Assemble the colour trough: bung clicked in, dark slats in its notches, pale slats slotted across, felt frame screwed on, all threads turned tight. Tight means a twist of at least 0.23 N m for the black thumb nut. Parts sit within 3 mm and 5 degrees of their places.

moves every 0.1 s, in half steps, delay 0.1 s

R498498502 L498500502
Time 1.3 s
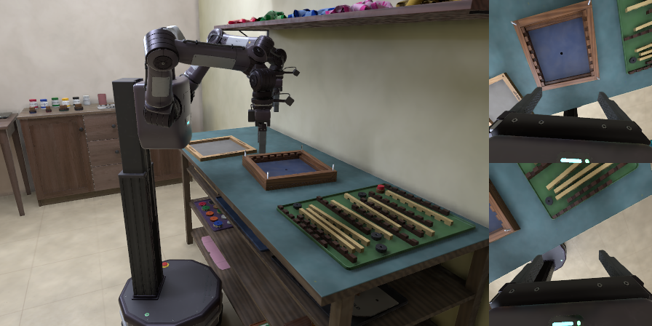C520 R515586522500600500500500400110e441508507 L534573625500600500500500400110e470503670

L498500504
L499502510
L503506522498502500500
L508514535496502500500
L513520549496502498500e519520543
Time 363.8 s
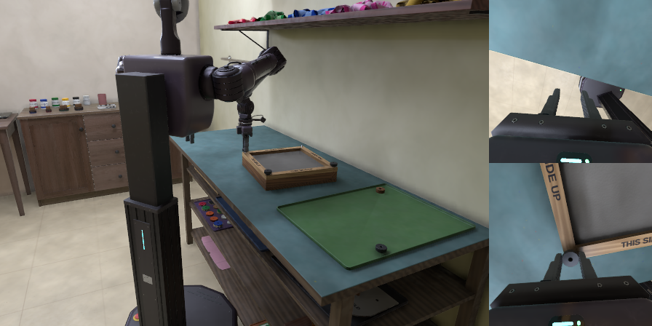C520 R502633664500600500513500401033e528521606 L429627680500600500558500419040e362531669

R500498496500604502500
R500498496500606502500
R500498496500608500500
R500498496500606500500
R500498498500606500500
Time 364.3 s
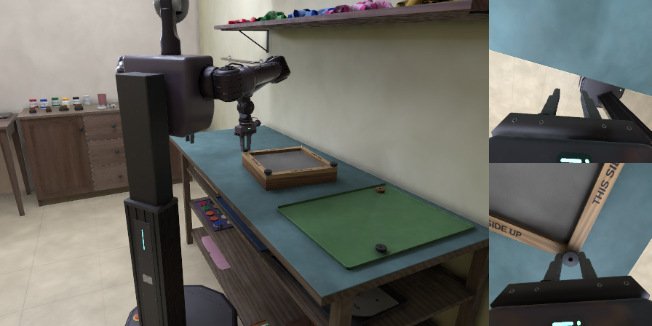C520 R502633664500600500431500428033e533529605 L429627680500600500558500419040e362531669

R500498498500606500500
R500498498500606500500
R500498498500606500500e500514502
R500498498500606500500e496502504
R500498498500606500500e496500504
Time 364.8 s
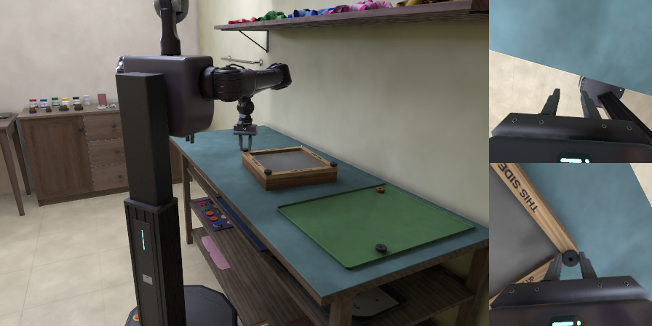C520 R502633664500600500405500531033e535536604 L429627680500600500558500419040e362531669

R502498498500608500500e498506502
R502498498500606500500e498502504
R502498496500606500500e500504502
R502498496500606500500e498500502
R502498496500606500500e498502502
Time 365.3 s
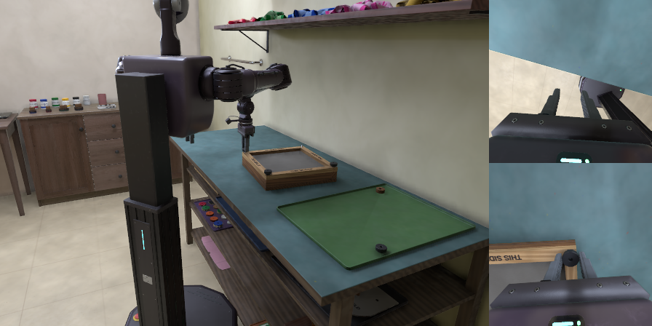C520 R502633664500600500477500597032e535537603 L429627680500600500558500419040e362531669

R502498496500606500500
R502498496500608500500e494498506 Le506500500
R502498496500608500500e494490506
R502498496500606500500e491498507 Le502502500
R502498496498606500500e494502506
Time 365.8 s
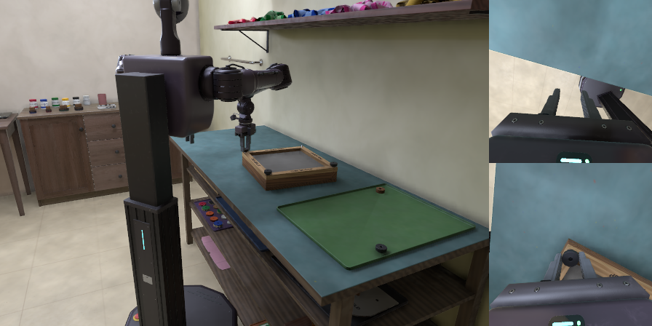C520 R502633664500600500563500578032e535536603 L429627680500600500558500419040e362530669

R502498496498606500500e494500506
R502498494500606500510
R500498494500606500506e498502502
R500498494500592500500
R500498494500514500500e494492506
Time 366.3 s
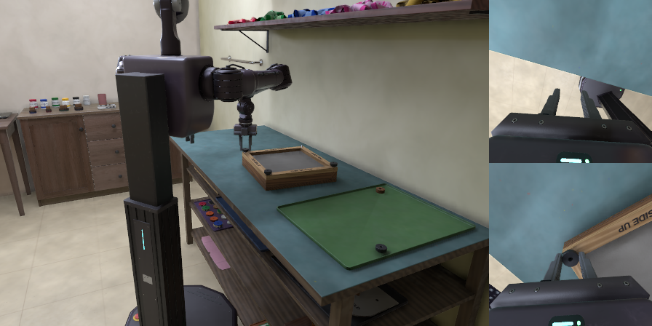C520 R502633664500600500598500479033e535537603 L429627680500600500558500419040e362531669

R500498494500432500500
R500498498500396500500
R498500498500390500500
R500498500500392500500
R500498496500392500500
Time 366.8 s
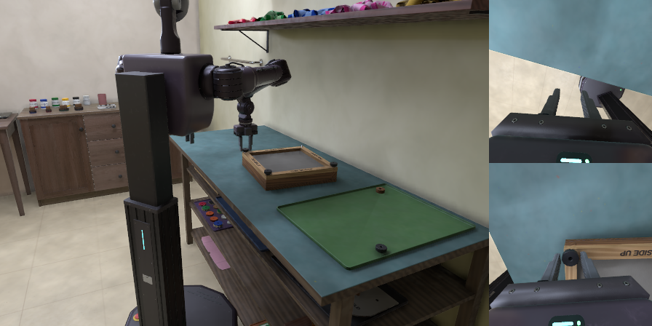C520 R502633664500600500589500545039e534532604 L429627680500600500558500419040e362530669

R500498496500390500500
R500498496500390500500e481472509
R500498496500392500500
R500498498500392500500
R500498498502390500500e490488505
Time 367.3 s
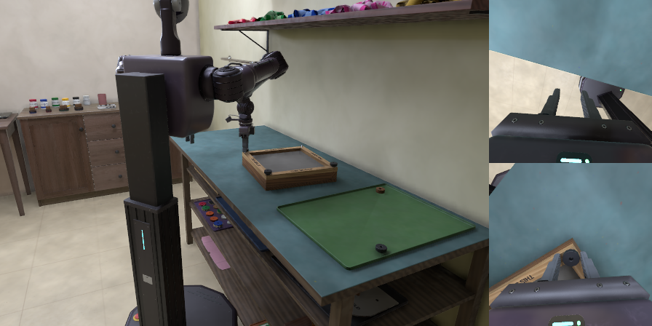C520 R502633664500600500506500600039e530525606 L429627680500600500558500419040e362531669

R502498496502390500500e496496502
R502500496500392500500e496504504
R500500498500392500500e496504504
R500498498500392500500e500508502
R500498496500390500500e500508502
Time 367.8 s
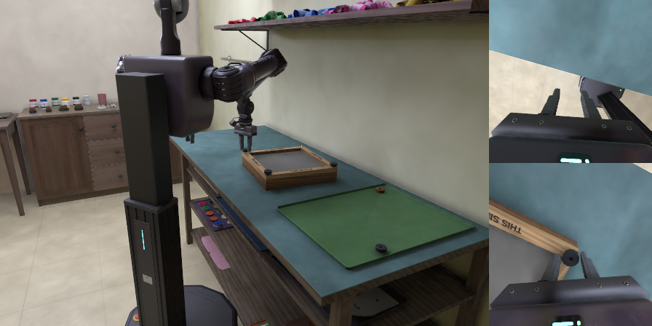C520 R502633664500600500417500555039e529523606 L429627680500600500558500419040e362531669

R500498496500390502500e498502502
R502498496500390500500e498502502
R500498496502390500500
R500500496500392500500e494498504
R500498498500392500500e498510504
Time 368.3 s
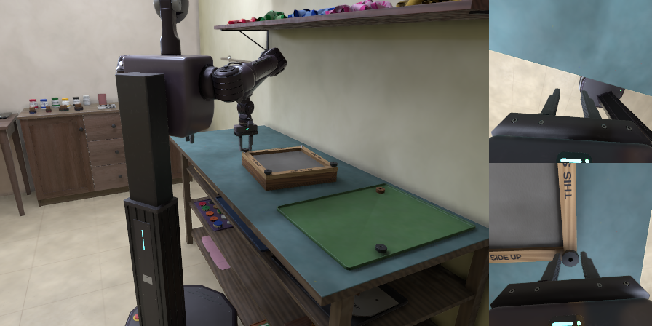C520 R502633664500600500406500465039e529522606 L429627680500600500558500419040e362531669

R500498498500392500500e500510502
R502500498500390500500e498504502
R502500496500390500490e496502504
R500498496500390502500
R500498496500398502500
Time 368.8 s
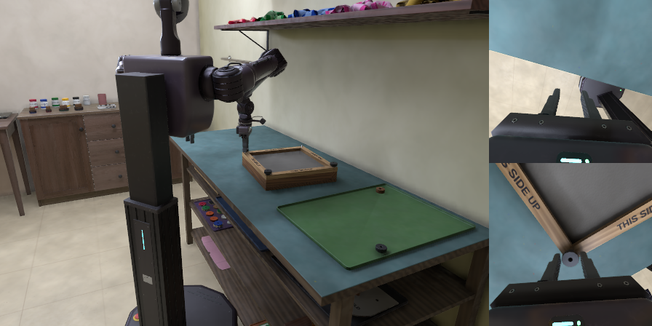C520 R502633664500600500493500400039e529523606 L429627680500600500558500419040e362531669

R500498498500438500500
R500498498
R500498496500498500500
hold
R500498496500500500495
